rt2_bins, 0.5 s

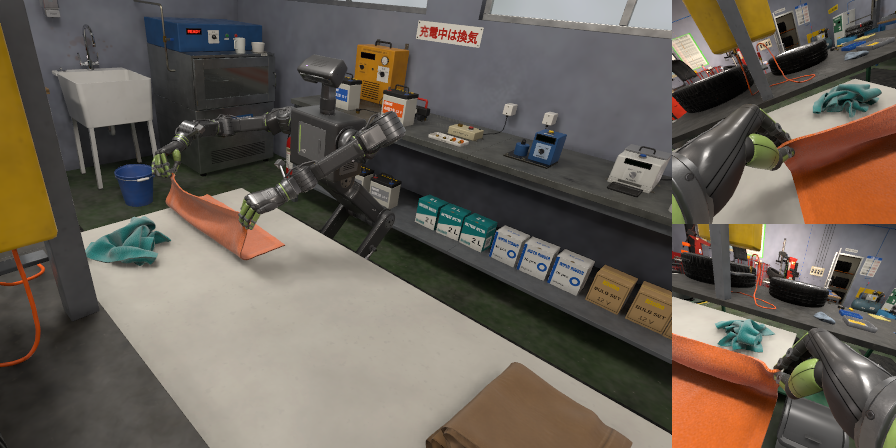R 604 -216 930, 29 51 -81, 94 3 35, 0, tips 17 37 122, 22 48 125, 5 43 123, -12 47 122, -28 84 110. L 587 255 937, 34 -37 -86, -93 -3 -36, 0, tips 16 -38 124, 22 -51 126, 4 -49 126, -13 -47 122, -28 -49 109. Base. Camera 1199 1222 1549, -64 -61 -47, -72 69 8

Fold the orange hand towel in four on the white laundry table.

0 94 128 106 129 102 129 255 128 128 128 128 128 128 128 128 128 128 128 128 128 128 128 94 128 105 133 103 129 255 128 128 128 128 128 128 128 128 128 128 128 128 128 128 128 128 128 128
